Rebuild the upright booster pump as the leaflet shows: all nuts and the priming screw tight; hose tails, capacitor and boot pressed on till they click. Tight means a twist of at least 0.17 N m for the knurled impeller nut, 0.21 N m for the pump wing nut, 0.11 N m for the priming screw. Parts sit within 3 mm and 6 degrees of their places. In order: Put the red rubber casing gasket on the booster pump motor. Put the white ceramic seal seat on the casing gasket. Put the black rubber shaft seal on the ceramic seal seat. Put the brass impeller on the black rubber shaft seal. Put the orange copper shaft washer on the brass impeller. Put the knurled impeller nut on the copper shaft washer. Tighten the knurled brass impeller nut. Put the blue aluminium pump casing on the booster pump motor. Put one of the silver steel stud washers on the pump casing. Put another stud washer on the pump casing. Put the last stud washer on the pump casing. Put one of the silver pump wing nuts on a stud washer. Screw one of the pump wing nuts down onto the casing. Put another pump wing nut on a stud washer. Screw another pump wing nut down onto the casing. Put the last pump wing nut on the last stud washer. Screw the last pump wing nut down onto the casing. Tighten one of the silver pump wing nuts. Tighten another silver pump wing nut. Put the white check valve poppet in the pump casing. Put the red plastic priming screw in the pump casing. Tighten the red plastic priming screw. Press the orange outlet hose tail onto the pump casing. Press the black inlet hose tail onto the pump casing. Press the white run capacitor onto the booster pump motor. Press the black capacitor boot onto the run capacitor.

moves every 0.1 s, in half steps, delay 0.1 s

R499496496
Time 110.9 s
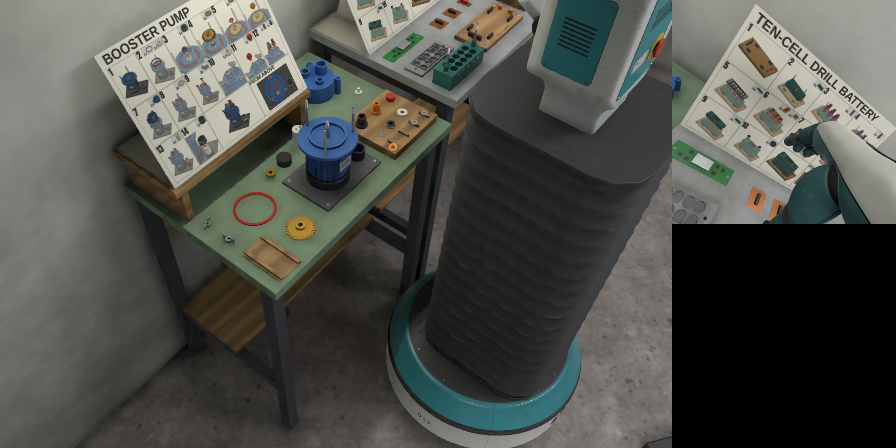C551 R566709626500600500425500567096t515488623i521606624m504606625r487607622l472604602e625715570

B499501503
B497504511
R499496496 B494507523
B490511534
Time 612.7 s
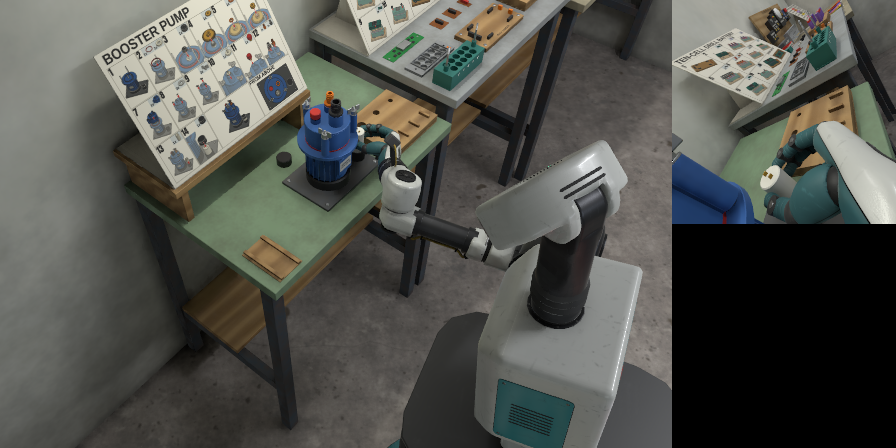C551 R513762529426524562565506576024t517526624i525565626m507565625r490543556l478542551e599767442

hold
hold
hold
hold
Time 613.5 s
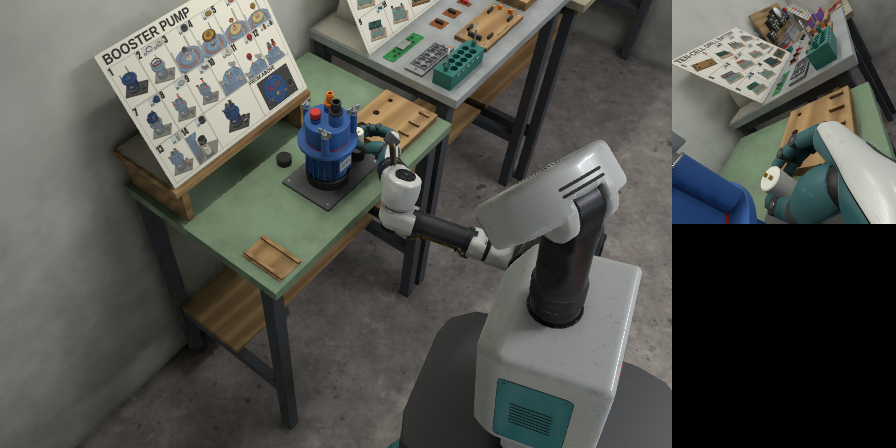C551 R513762529426525562565506576025t516525625i525564625m506565625r490543556l478542551e599767443

R501504498
R501508498
R501510498
R502510497
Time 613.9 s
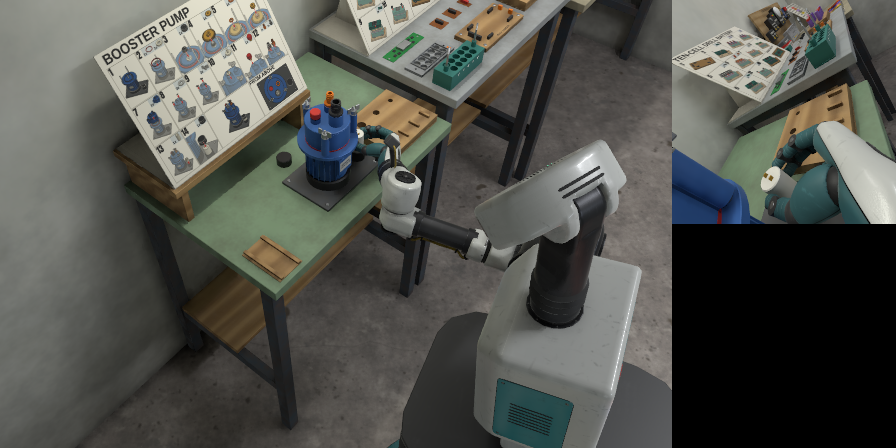C551 R513764529426525562565506576025t515525625i525564625m506565625r490543556l478542551e599767442

R502510497
R501512498
R499512497
R499510497
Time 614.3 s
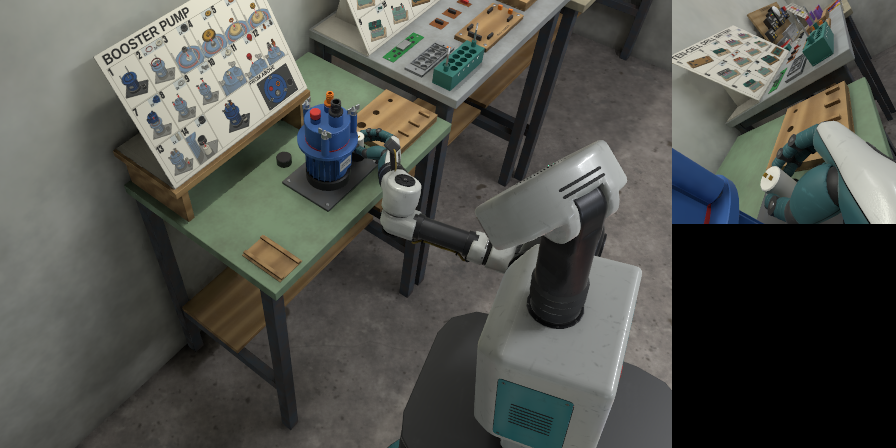C551 R513766529426525562565506576025t516525625i525564625m506565625r490543556l478542551e599768441

R501496498500500500500
hold
hold
hold
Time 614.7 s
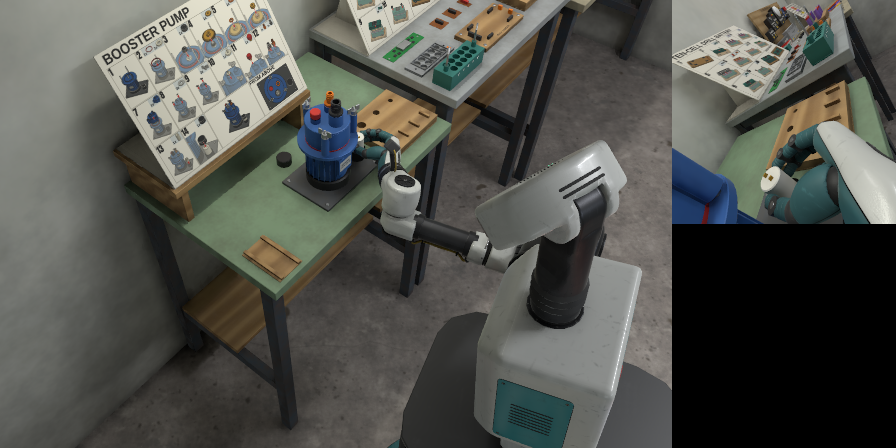C551 R513766529426525562565506576025t516525625i525564625m506565625r490543556l478542551e599768441

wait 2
Rt503518495i497488496
R500498496498500499500t503522493i497486495m499493497
R500500496t503523493m499492497
R500504496
R502510497
R502514497
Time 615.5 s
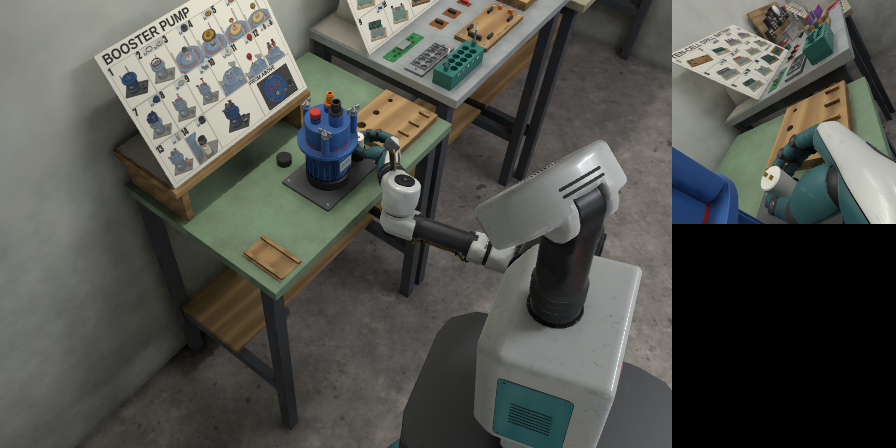C551 R513766529426525562565506576024t516525624i524564625m506565625r490543556l478542551e599768441

R502518497
R499520497
R499522497t501521494i497484495
R499520497
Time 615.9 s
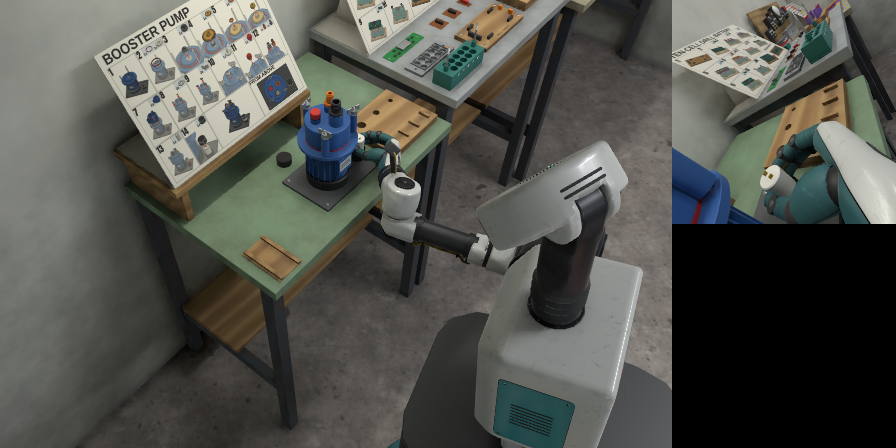C551 R513768529426525562565505576024t517526624i524564625m506565625r490543556l478542551e599768441

R501516498
R501512498t500522493i498487496m499490496
R501506498
R501502498
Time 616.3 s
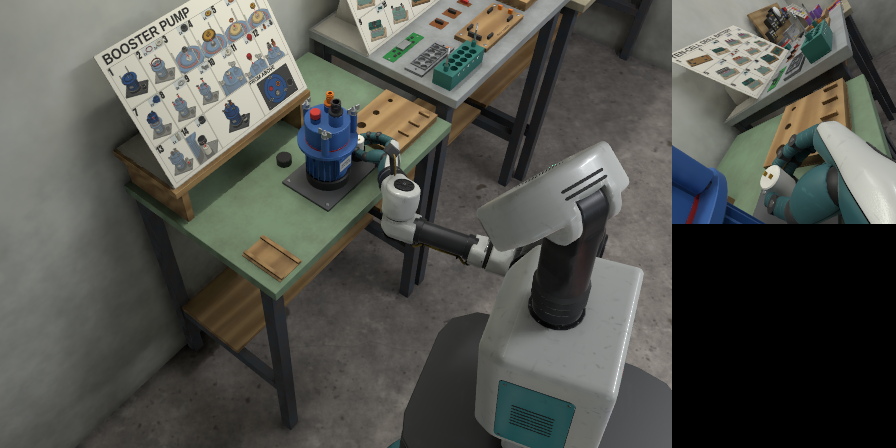C551 R513768529426524562565505576024t517526624i524565626m507565625r490543556l478542551e599768440

R501500498
hold
hold
hold
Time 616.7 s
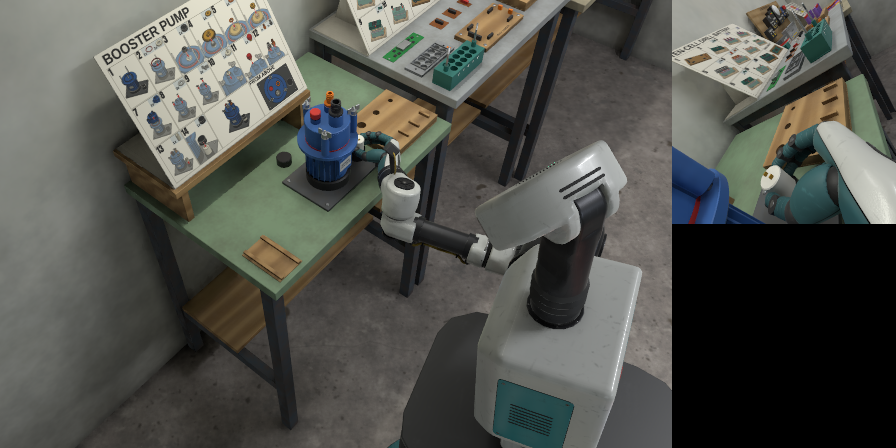C551 R513768529426525562565506576024t516526624i525564626m507565625r490543556l478542551e599768441

R501506498
R501512498
R502516497
R501522498
R501524498t502522493
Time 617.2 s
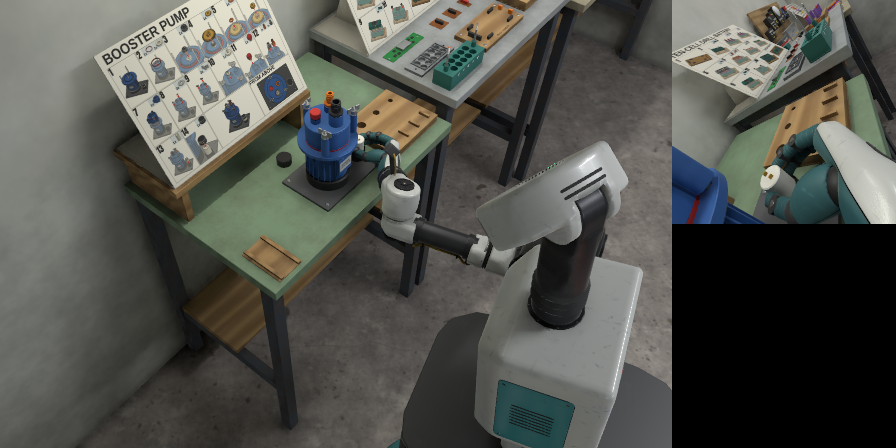C551 R513768529426524562565505576024t516526624i525565626m507565625r490543556l478542551e599768440

R501518498
R501514498
R501508498
R501504498
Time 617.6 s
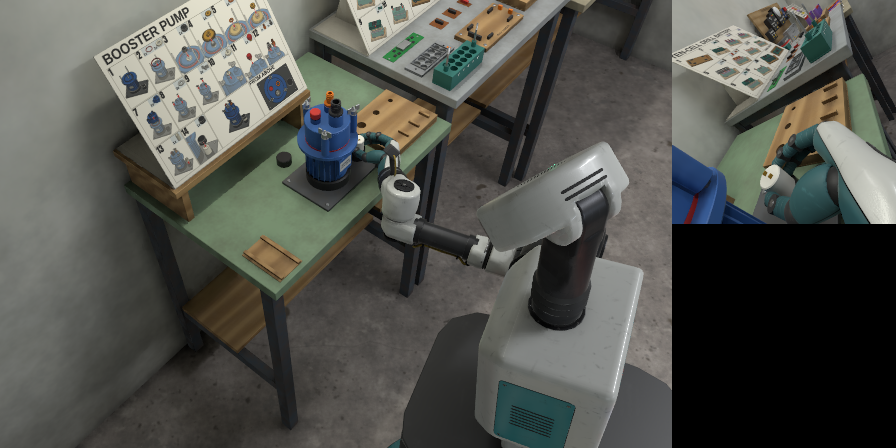C551 R513768529426524562565505576024t517526624i525565626m508565625r490543556l478542551e599768440

hold
R501504498
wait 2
R501500498t501514496i498491497m499493497
R499496497t500503499i500498499m500498499
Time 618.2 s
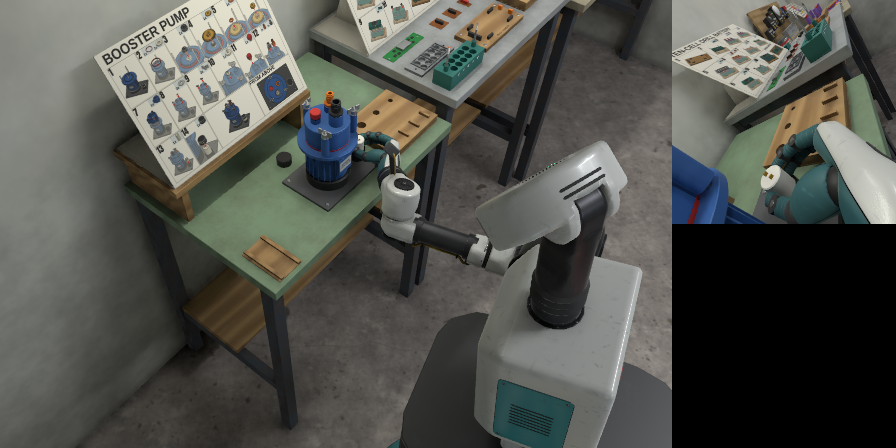C551 R513768529426525562565505576024t516526624i525565626m507565625r490543556l478542551e599768440

R499494497t500499500i500502500m500502500
R500492496499498497500t500497500i500504500m500504500
R498490499496496491500t500496500i500504500m500504500
R497488501494494482500
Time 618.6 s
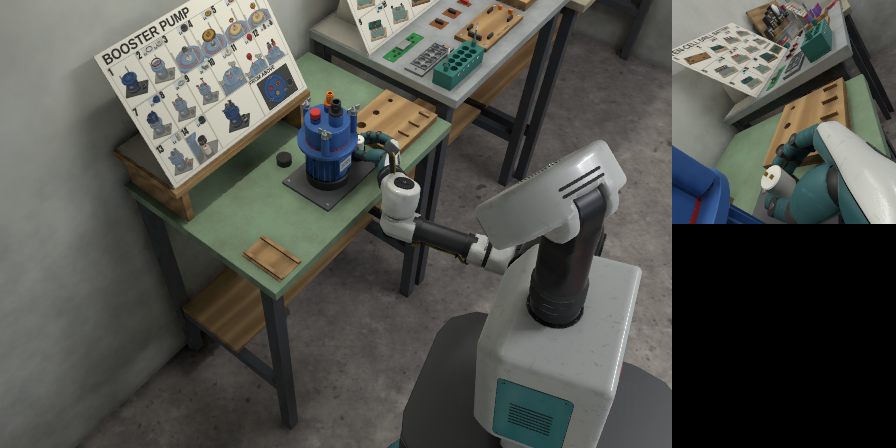C551 R513768529426526562565506576029t516524624i525567626m507568625r490543556l478542551e599768441

R496488502492492479500t500499500i500503500r500499502l500499501
R496488502491492476500t500501500i499502500r500498506l500499503
R497490501493494484500i499501500m499500500r500499504l501497504
Rt499501500r500497504l501498505
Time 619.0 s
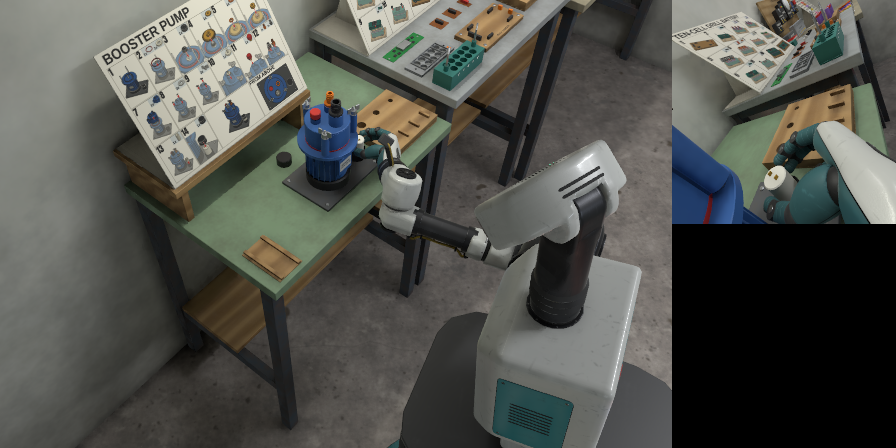C551 R512767529427538557562501579034t516522624i525571625m507570625r490542558l478541552e599767443

Rr500498504l500500503
Rl500500503
hold
Rt500504500i500495500m500495500r500501503l501500502
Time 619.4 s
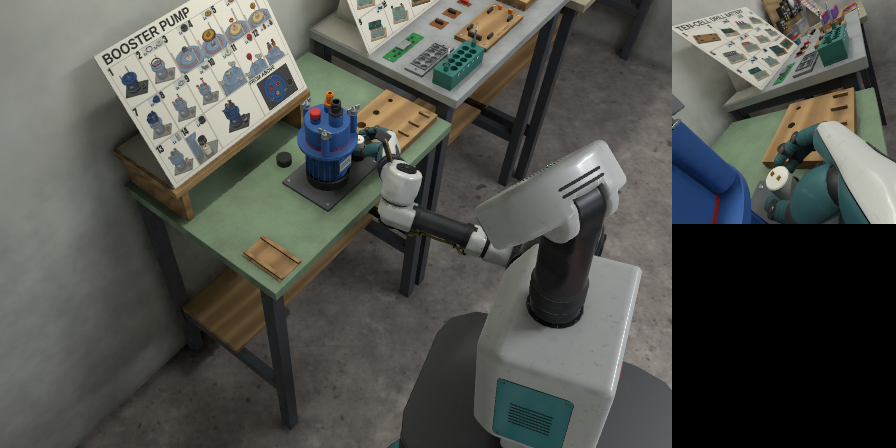C551 R512766529428541555561500579033t515522624i524571625m506570625r490540564l478539558e598766444

hold
Rt500504500i500494500m500495500l500500501
Rt500499500i500494500m500501500
Ri500494500m500501500
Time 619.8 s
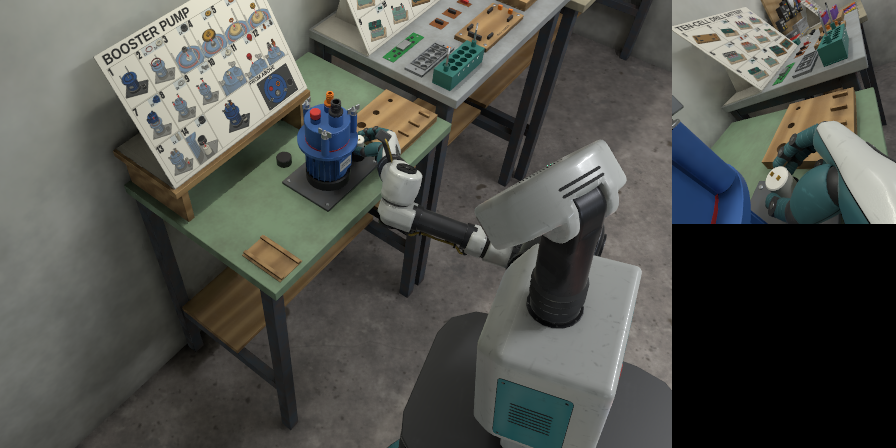C551 R512767529428541555561500579026t515525624i524566626m506567626r490540566l479539559e598766444

Rt501508499i499496499m500495499r500500499
Rt501517496i498493497m500491497r500500497l501500498
R499496497i498493497
Ri499492497r500500497l501501497
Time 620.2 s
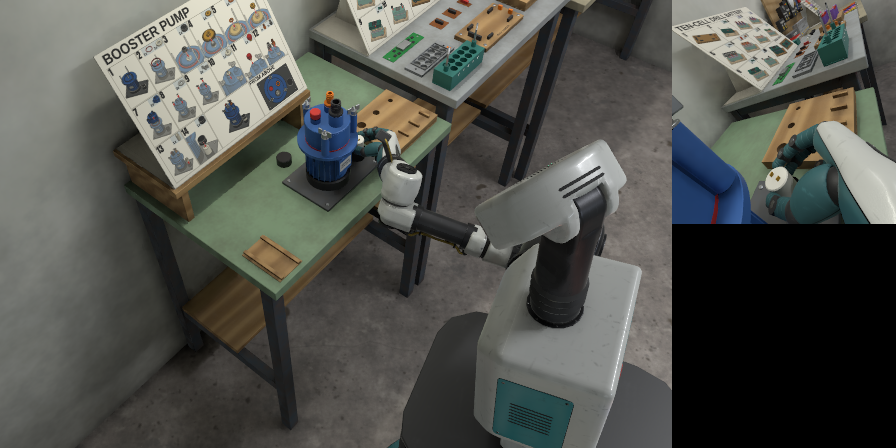C551 R512767529428541555561501579024t515526624i524564626m506566625r490540565l479539559e598766444

Rr500500497
R501500498t501515496m499492497r500500497l500500498
R501506498t501516496r500500497l500500498
R501510498r500500497l500500498
R501514498t501518495i498491497m500491497l500501498
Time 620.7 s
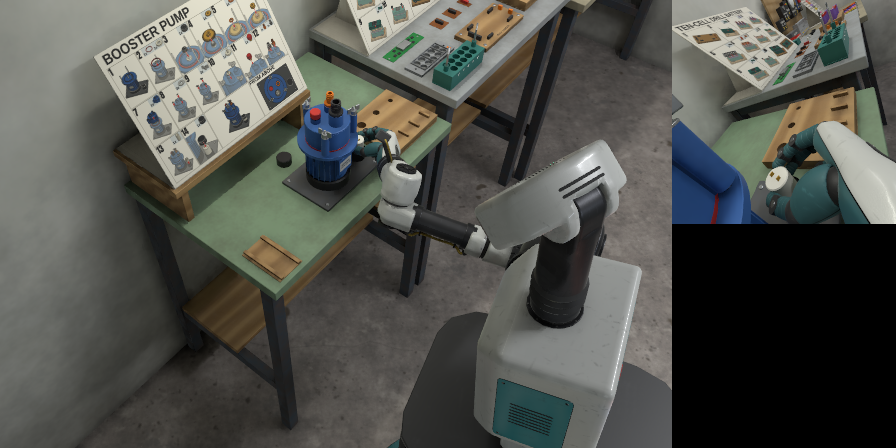C551 R512767529427541555561500579023t515527624i524564625m506566625r490540561l479540555e598766444

R501518498t501521493i498489496m500489496r500501497l500501498
R501520498l500501498
R501524498t499520494l500501498
Ri498488497r499501499
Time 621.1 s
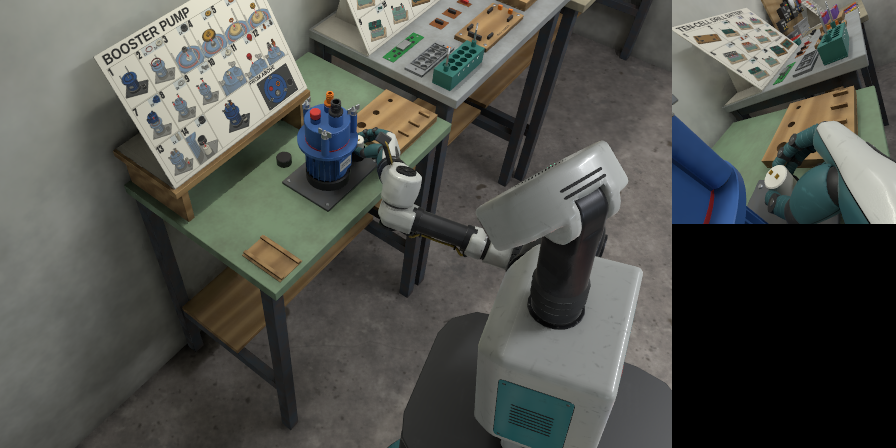C551 R512768529427540556561500579023t517528624i524565625m507566625r490541557l479541552e598767443

R501518498t500520493i498489497
R500498500498500499500
Rr500502499
hold
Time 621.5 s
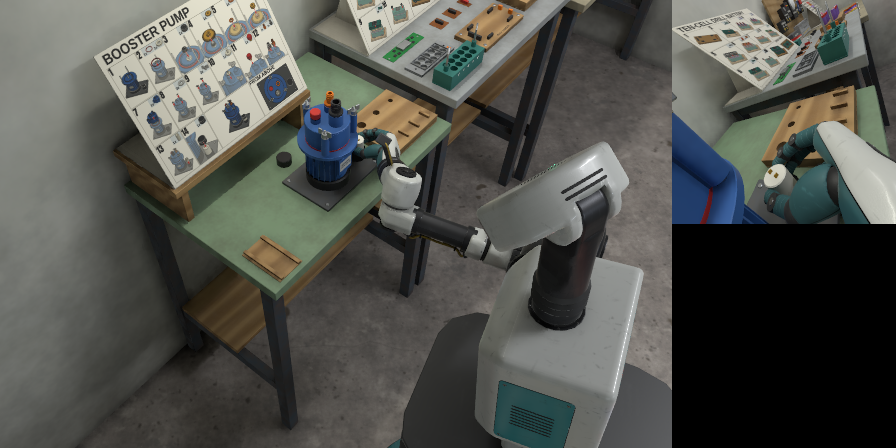C551 R512768529427540556561499580023t518528624i525565625m507566625r490542557l478542551e598767443

hold
hold
hold
R502496497497502498500
R502490497
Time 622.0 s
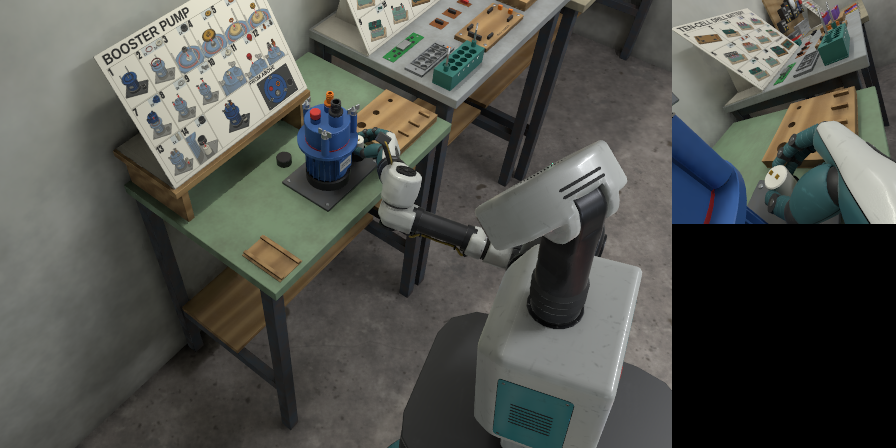C551 R512767530427540556561499580023t517527624i524565625m507566625r490543556l478542551e598767444

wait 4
Rt502516496i499492498m499492498
Rt501506499i500497499m500497499
Rt500499500i500501500m500501500
Rt500497500i500503500m500503500
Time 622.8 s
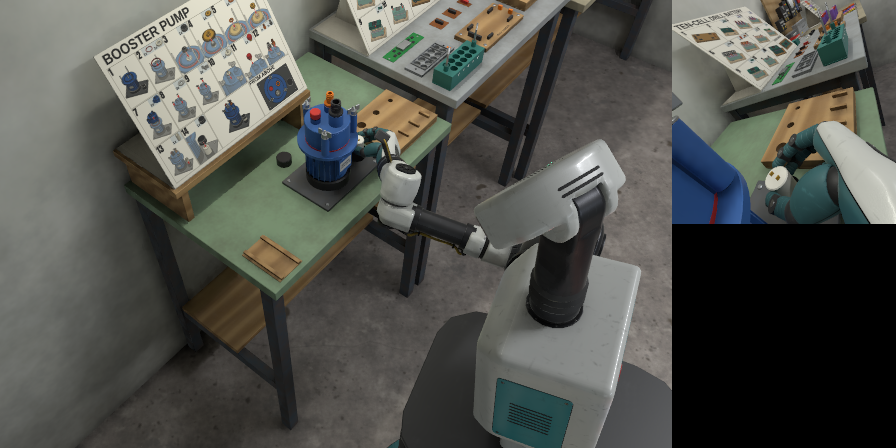C551 R512767530428542556561500579024t516526624i524565625m506566625r490543556l478542551e598766444

Rt500496500i500505500m500505500
hold
Rt500499500i500504500r500499502l500499501
Rt500499500r500498505l501497503
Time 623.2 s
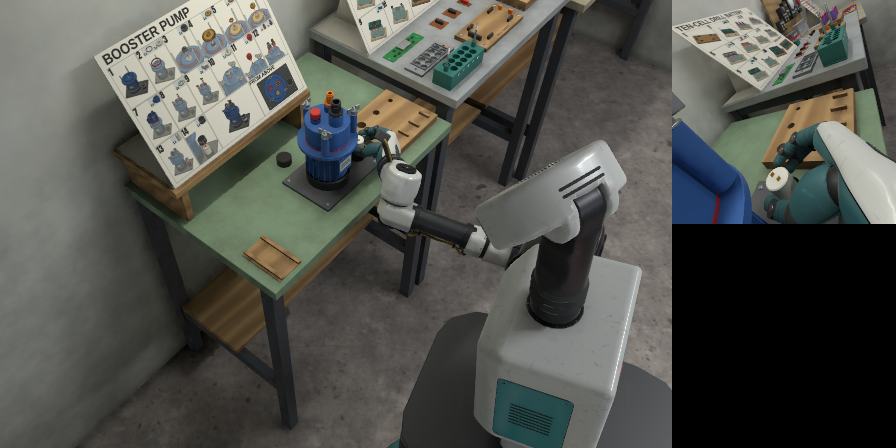C551 R512767529428542556561500579033t516522624i524570625m506571625r490543556l478542551e598766444

R501492498r500499504l501498505
R502474497t499499500r500497504l500499503
R509456494r500498504l500500502
R535458482i499500500l500500502
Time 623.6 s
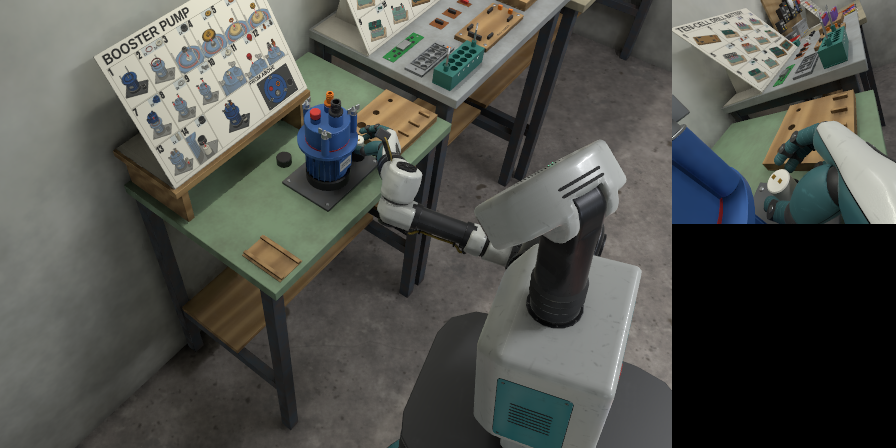C551 R512764529428542556561500579035t515522624i524572625m506572625r490540561l478539555e598766445

R563474471r500500502
R570492466r500500502l501500502
R558500470
R533504480r500500502l500500502
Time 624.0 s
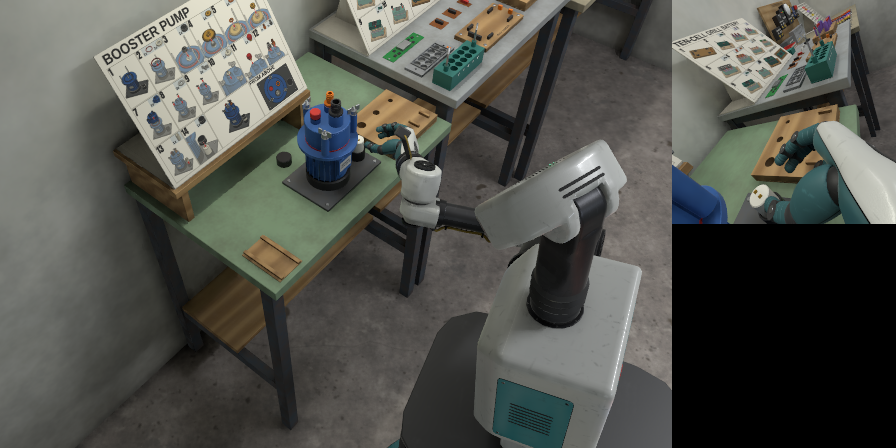C551 R523760525428542556561500579035t515522624i523572625m506572625r490540565l479539558e613757450

hold
Rl500500501
hold
hold
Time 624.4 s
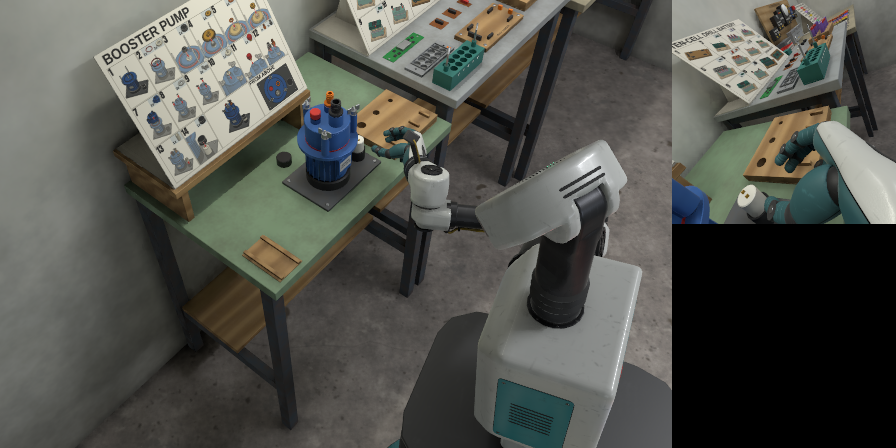C551 R526761523428542556561500579035t515522624i523572625m506572625r490540566l478539559e619752452

hold
Ri500501500
R499496497t515508501i501511501m500505501r500500501
Rt539525493i502533496m500523504r499501518l501498505
Rt550545478i503552486m499556495r496523546l497507528
Rt536558462i502555474m498569479r492574547l486542544
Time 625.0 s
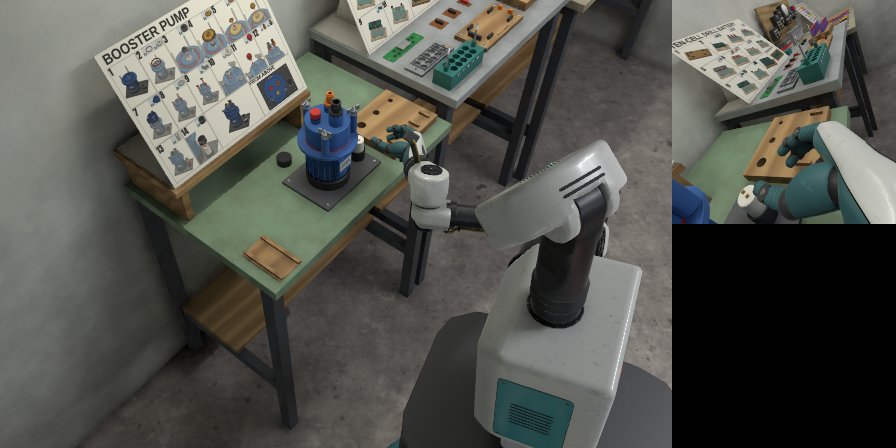C551 R526761523428542556561500579040t544536622i525595624m506588629r490539578l480537563e619752452

Rt502560455i501537476m498553475r493600512l478576523
Rt489538470m499525482r496578484l484573496
Rt490517486i500506494m500508492l497543482
Rt492505498r500509491
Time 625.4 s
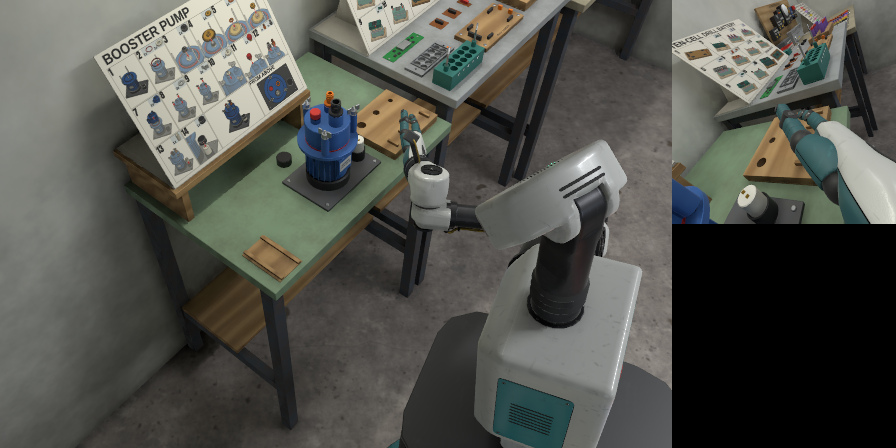C551 R526761523428542556561500579031t561601575i527642599m505651605r482640603l459614593e619752452

Rt495503499i499496504m500496504r502494506l505498502
Ri498497504m499492508r503492507l505498503
Ri498497503m499492508r503492507l504498503
Ri498497503m499492507r502492507l501498503
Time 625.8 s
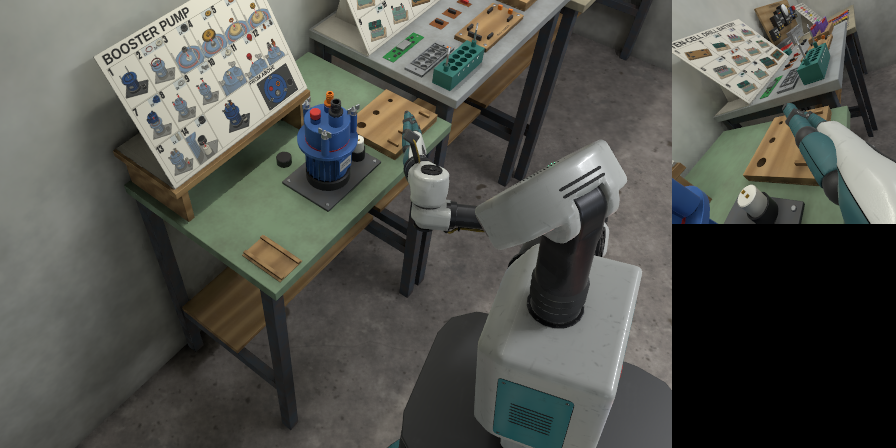C551 R526761523428542556561500579024t556604574i525640601m504647609r485636606l464618590e619752452

Ri499496504m500491507r501491506
Rm500491507r500491506l501496504
Ri500497503m500491506r500491505l501495505
Ri500497503r500492505l501494505
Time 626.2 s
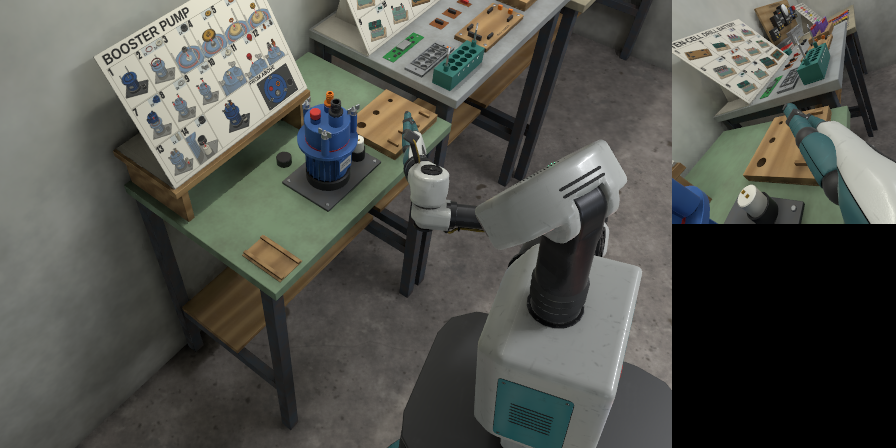C551 R526761523428542556561500579017t556604574i524636605m504636618r486626614l465615594e619752452

Ri500497503m500496502
Ri500497503m500497501
Ri499495504m500497501l500499501
Ri499494505m500497501
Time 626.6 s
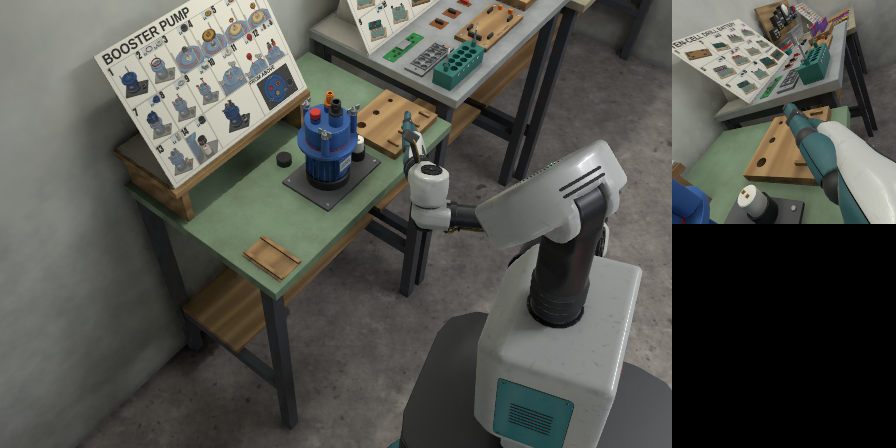C551 R526761523428542556561500579012t556604574i524633608m504630621r486619618l466610598e619752452

Ri499494505m500497501
Ri500495504m500497501
R500484500499500497500i500493504m500497501
R500462504499504490500i500493504m500497501
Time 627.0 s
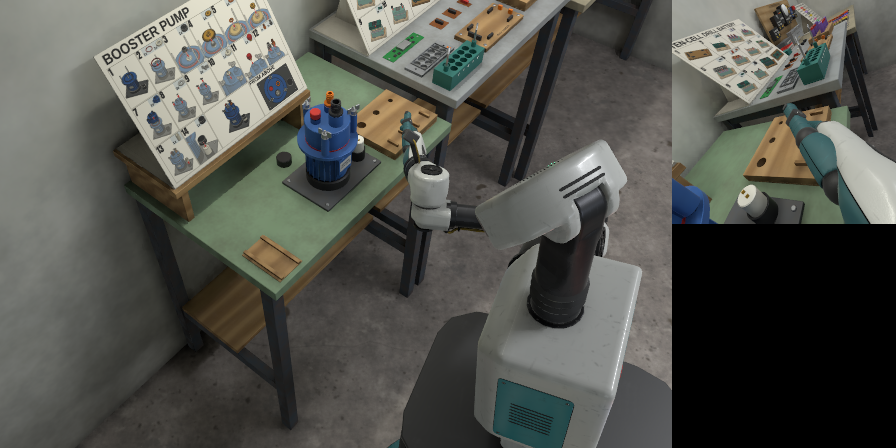C551 R526761523428542556561500579006t556604574i523625614m504626622r486619618l466609599e619752452

R499434509497508482500i499494503m500497501
R496410514495514474500i499500500m500497500
R495394516493516465500i500503499m500497500
R491392515493518463500m500497500
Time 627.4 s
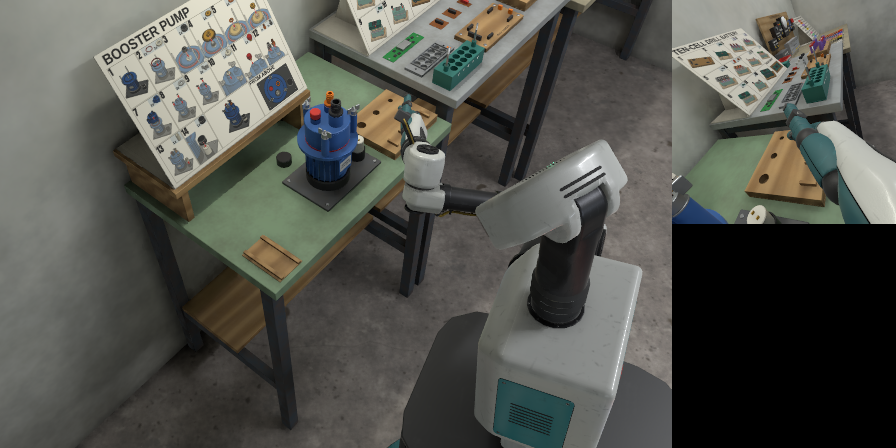C551 R526749526437552559566494575000t556604574i522615620m504622623r486619618l466609599e615749458

R487396513491518461500i501501500m500496501
R479404511490518463500
R472404507487516464500
R464406501485514463500m500499500
